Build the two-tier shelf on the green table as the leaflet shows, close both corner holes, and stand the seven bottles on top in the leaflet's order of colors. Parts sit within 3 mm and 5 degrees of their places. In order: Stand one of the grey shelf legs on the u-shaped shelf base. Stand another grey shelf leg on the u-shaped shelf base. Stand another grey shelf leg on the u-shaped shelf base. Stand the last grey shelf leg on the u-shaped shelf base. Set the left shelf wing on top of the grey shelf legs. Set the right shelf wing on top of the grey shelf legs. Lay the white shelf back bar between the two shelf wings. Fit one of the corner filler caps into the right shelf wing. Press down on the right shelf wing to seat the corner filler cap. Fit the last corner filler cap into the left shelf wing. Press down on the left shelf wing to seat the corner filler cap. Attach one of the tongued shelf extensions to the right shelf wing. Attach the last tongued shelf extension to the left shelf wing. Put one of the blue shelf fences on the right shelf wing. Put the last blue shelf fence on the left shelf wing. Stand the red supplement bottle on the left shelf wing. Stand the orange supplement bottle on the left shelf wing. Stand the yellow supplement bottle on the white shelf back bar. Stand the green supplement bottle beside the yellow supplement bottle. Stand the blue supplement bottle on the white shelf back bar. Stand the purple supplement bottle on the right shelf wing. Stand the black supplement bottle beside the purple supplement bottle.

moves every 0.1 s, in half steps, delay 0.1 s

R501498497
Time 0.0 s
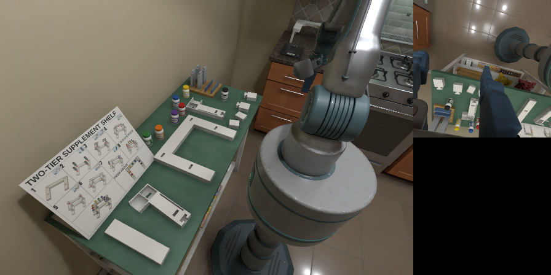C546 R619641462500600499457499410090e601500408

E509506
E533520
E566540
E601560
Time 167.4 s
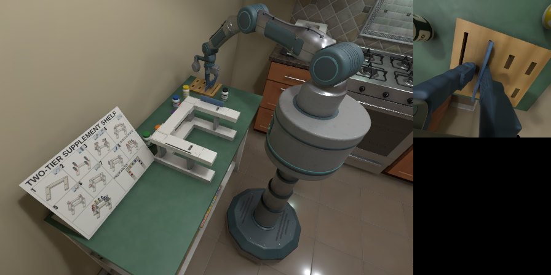C546 R511704561501600500408501540015e554578502

R501496497500500500485
hold
R503498497
hold
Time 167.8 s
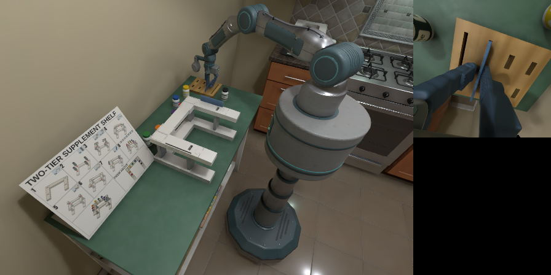C546 R511704561501600500408501540004e554578502

R503496497
hold
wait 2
R501470497
R500442491500498500500
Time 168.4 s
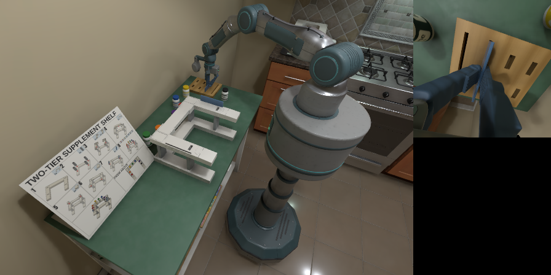C546 R511703561501600500408501540004e554576501

R495418469500492500500
R492416442500486500500
R486418421500480500500
R485428410499478498500
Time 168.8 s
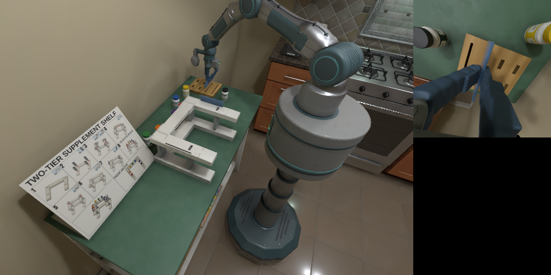C546 R509686551500600501405500532004e553556496

R482434405497476499500
R484436403498474499500
R484434403498474500500
R485434403498474500500
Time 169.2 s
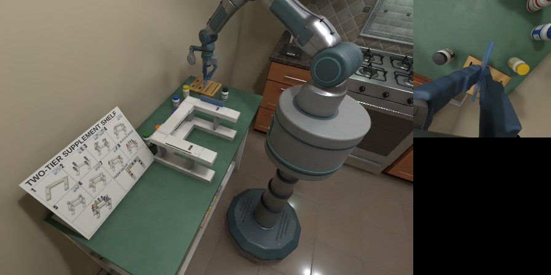C546 R506673532500600501401500514004e551538485

R483434403498476498500
R482434403498476498500
R482434403498474500500
R484436402498474500500
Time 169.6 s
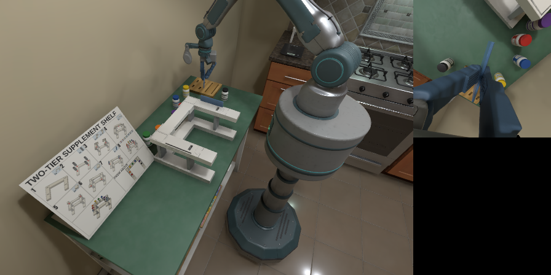C546 R502660513500600501400500496004e551524472

R483440401498474500500
R482448398498474500500
R481464393498472500500
R478480389498472500500
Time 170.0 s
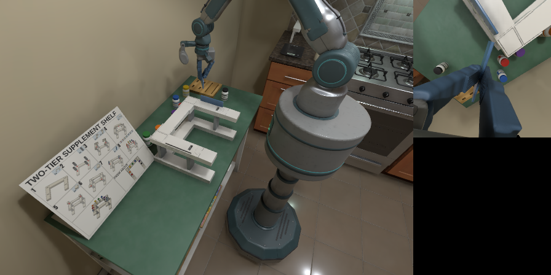C546 R499650492500600500403500478004e552514458

R478494387500470500500
R480500384500470500500
R482504384498470499500
R481504387498470499500
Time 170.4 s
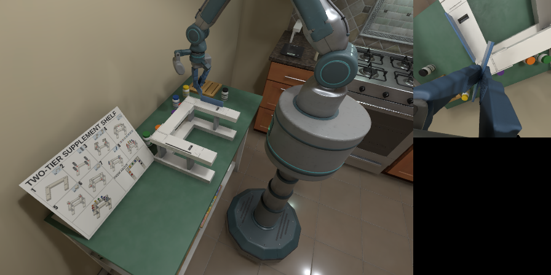C546 R494650469500600501410501457004e549511446

R479504387497470501500
R481504386497470501500
R482504386497470501500
R481504388499470502500
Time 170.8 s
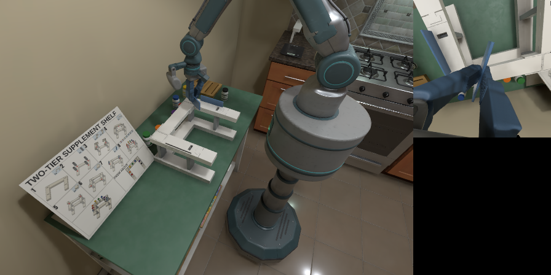C546 R490651446500600500421500439004e546510434

R480506387499470502500
R481506387497472500500
R481504389497472500500
R483504389499470501500
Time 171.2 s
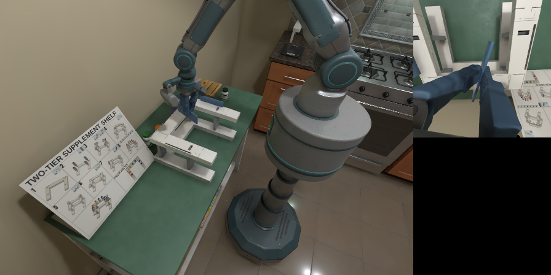C546 R486653423500600500435500424004e542512421

R483506388498470501500
R483508389498470501500
R482512400497472499500
R487522414497476499500
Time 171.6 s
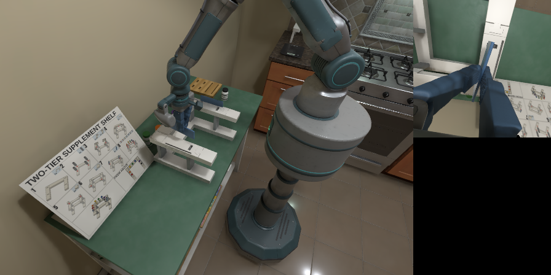C546 R482655400500600500453500412004e540515409

R492532443498486501500
R497536472498494501500
R501522493498498501500
R503506501
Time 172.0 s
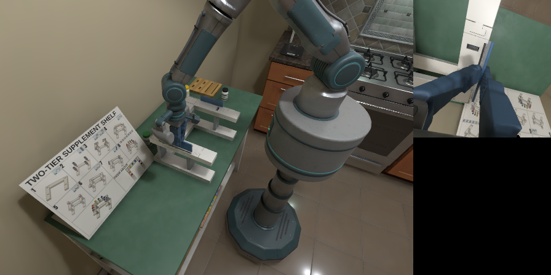C546 R480662392500600500459500409004e536521404

hold
hold
hold
hold
R502498504
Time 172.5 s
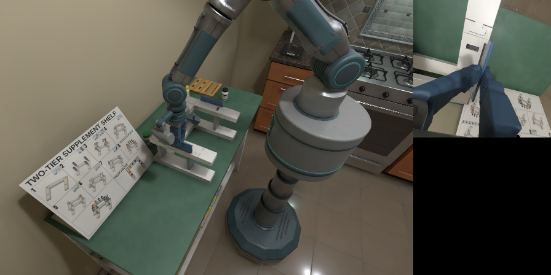C546 R480662392500600500459500409004e536521404

R504498505
R504498505
hold
hold
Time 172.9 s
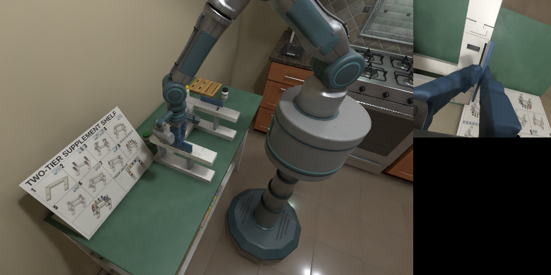C546 R480662393500600499459500409004e536521404

R499500507499500503500
R495504513
R496508511
R500508504
R503510501
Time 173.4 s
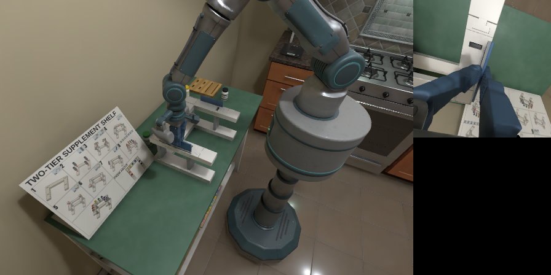C546 R479664395499600499459499409004e535522405

R503512501
R503518501
R503522501
R504516500
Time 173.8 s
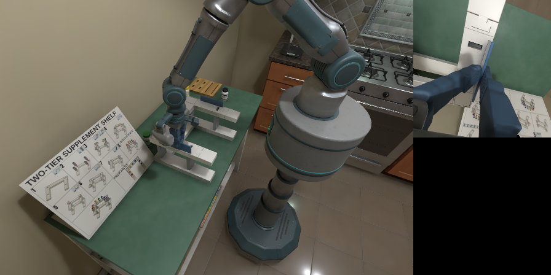C546 R479667394499600499459499409004e533525405

hold
hold
hold
R503502503500500500510
R503502503501500502509
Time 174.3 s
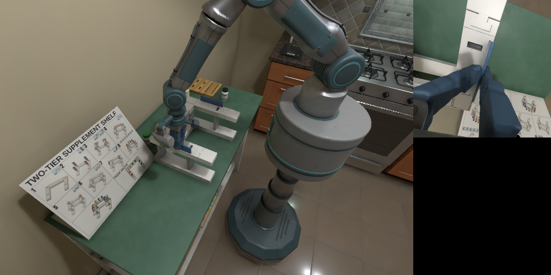C546 R479668394499600499459499409004e532525405

hold
hold
R504488498
R502476495
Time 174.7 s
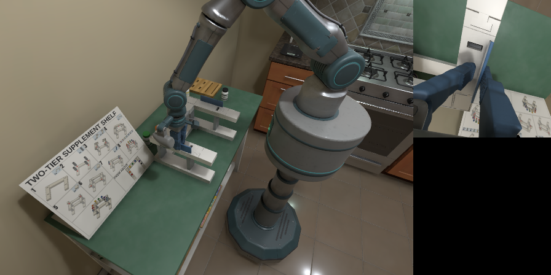C546 R479669395499600499459499409015e533525405

R500456496500500500530
R502436499
R501430522499510498500
R498446554499524498500
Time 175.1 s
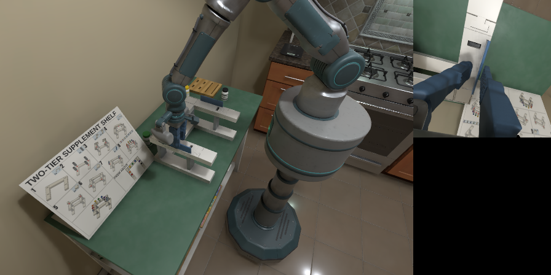C546 R479659394499600499459499409043e538518406

R493470581500534500500
R491490592500538500500
R493500593500538500500
R494504589502538499500
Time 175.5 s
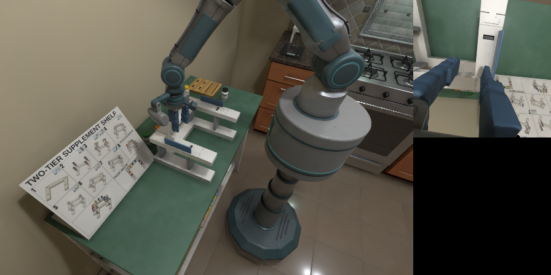C546 R477654410499600499438499421045e538516416

R493506590503538500500
R494506590503540500500
R494506591501540501500
R494504591500538500500
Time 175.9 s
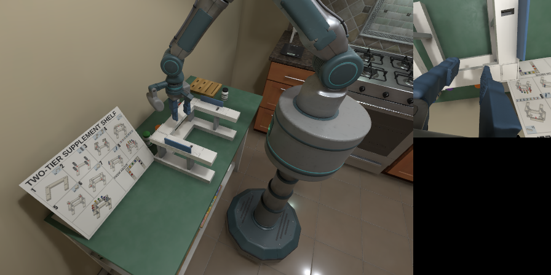C546 R475656428500600500419500442045e536519426

R495504592500538500500
R495506591502538501500
R493506590502540501500
R495506590502540501500
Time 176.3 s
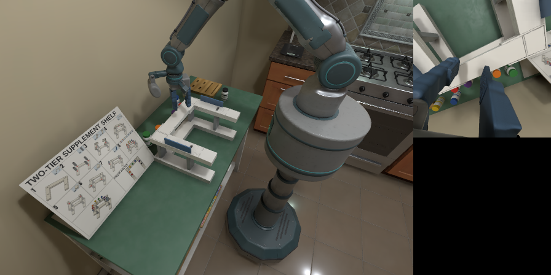C546 R473658447500600500406500466045e535522436

R492504592502538501500
R494504591502538500500
R494506590500538500500
R494506590500538500500
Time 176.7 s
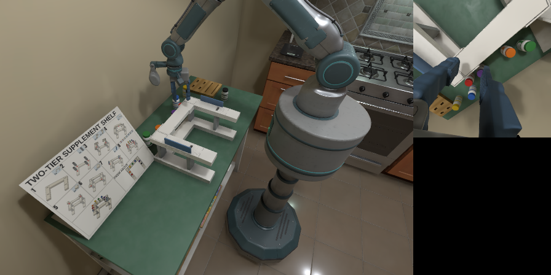C546 R471659466500600500400500494045e534527446

R494506590502538500500
R494506590502540500500
R494508587502538500500
R494514585500536500500
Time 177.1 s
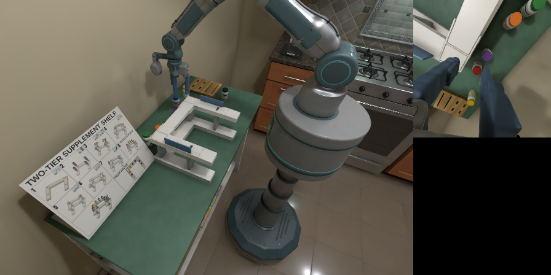C546 R469661484501600500402501522045e534534456

R496524569500530500500
R497538547503520501500
R500558522503510501500
R501578506
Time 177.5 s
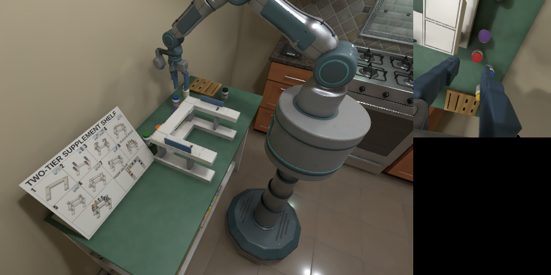C546 R468668497501600500408501540045e532543463

R502584499
R501574497
R501548497
R502520499
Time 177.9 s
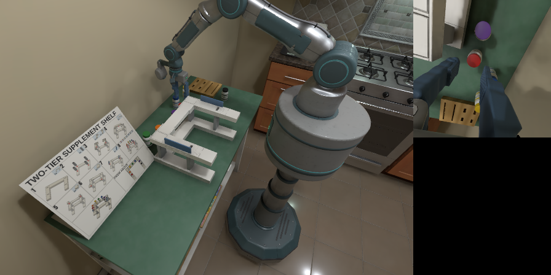C546 R468684497501600500408501540045e528554465

hold
hold
hold
hold
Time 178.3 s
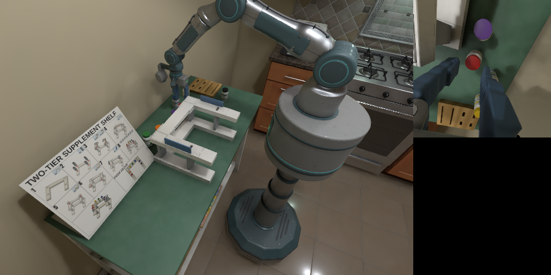C546 R468686498501600501408501540045e528554465

R501498497
hold
R503498497
hold
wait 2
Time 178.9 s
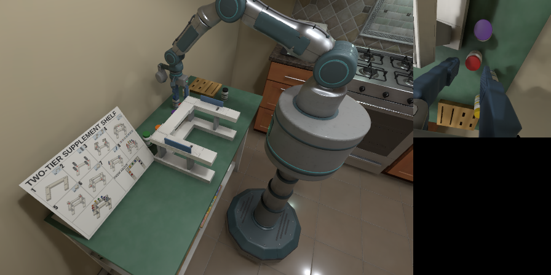C546 R468686497501600501408501540045e528554465

R502514495
R506530493
R506540493
R505536496
R505528498
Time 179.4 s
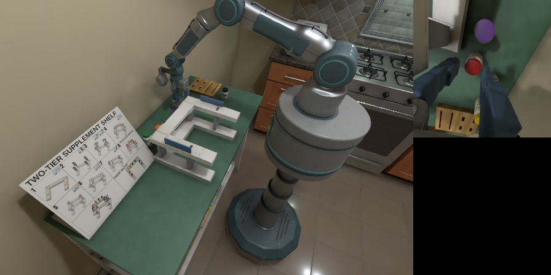C546 R468692496501600501408501540045e526559465

R507518497
hold
R504500498
R502498499
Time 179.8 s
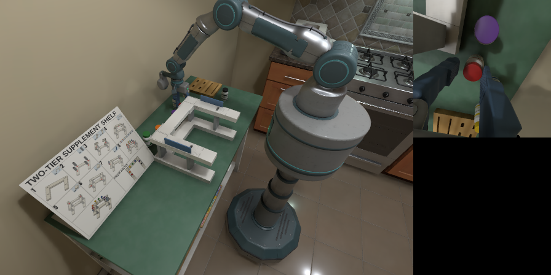C546 R469696496501600501408501540045e526561465

R502498499500502500460
R504498498500502500460
R504498498500500500460
R504498498500500500490
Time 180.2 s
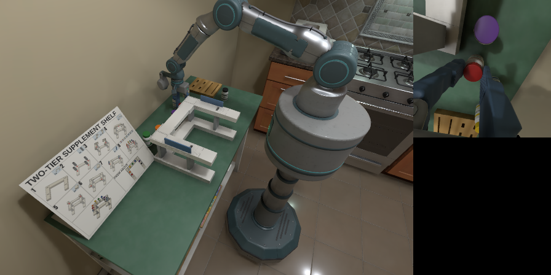C546 R469696496501600501409501541034e526561466

R502498499500500500490
R502498499500500500490
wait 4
R502468499
R502438499
R502404499
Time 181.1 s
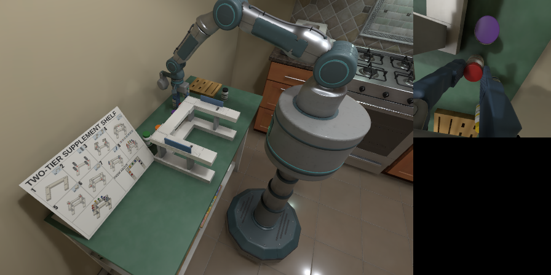C546 R469692496501600501409501541034e527556465

R503390497
R501378497
R504380494
R505382482
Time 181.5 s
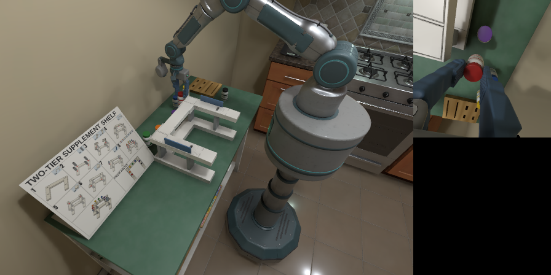C546 R469670496500600501409500541034e533540462

R508390464
R512408435
R516434409
R517460393
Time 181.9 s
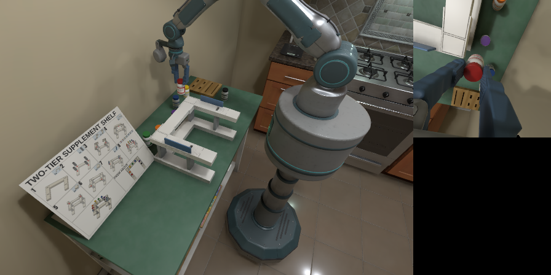C546 R471650486501600501409500541034e539524453

R520478385
R521486383
R521488383
R521486383
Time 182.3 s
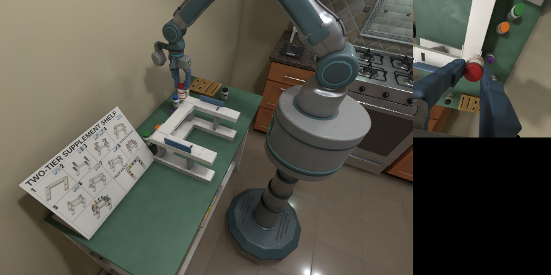C546 R475646463501600501409500541034e542516440

R521486383
R521486383
R522488384
R522488384
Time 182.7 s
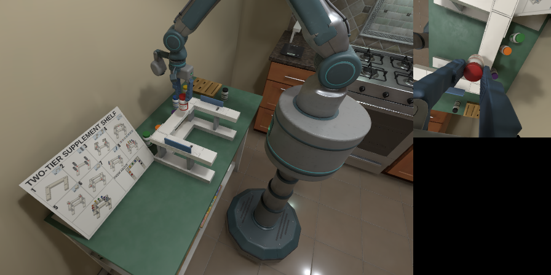C546 R479643439501600502409500541034e545510428

R520486385
R522486384
R522486384
R521492392
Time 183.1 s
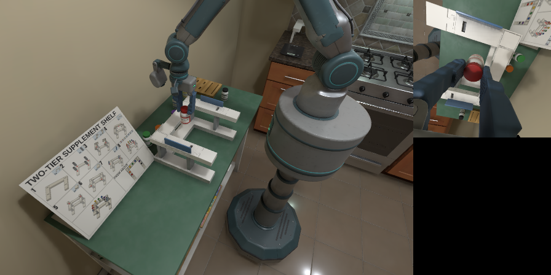C546 R483641415501600502409500541034e548507415

R519502406
R513524441
R507544477
R504554498
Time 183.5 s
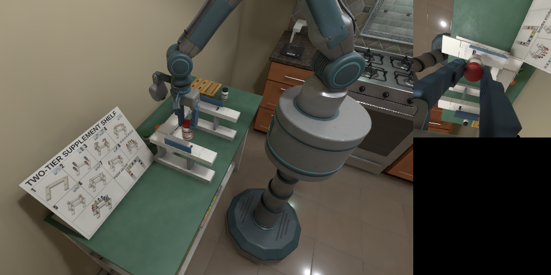C546 R485644399501600502409500541034e546509408

R502548504498500501500
R503528501
hold
hold
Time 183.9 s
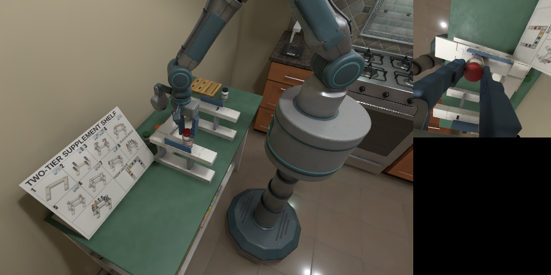C546 R485653399501600501409501541034e542513408

hold
hold
hold
R503496503
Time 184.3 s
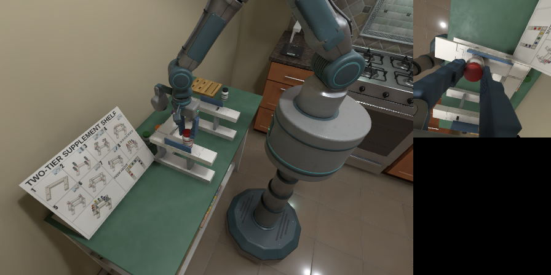C546 R485653399501600501409501541034e542513408

R504496505
hold
hold
hold
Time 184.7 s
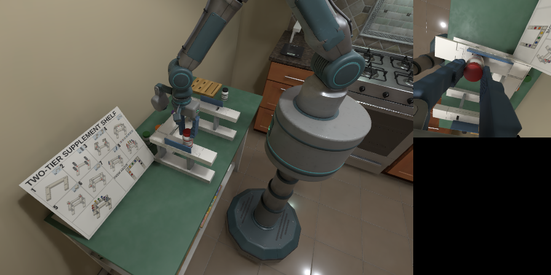C546 R485653399501600501409501541034e543513408

R499504503
R498508505
R498510505
R502510504
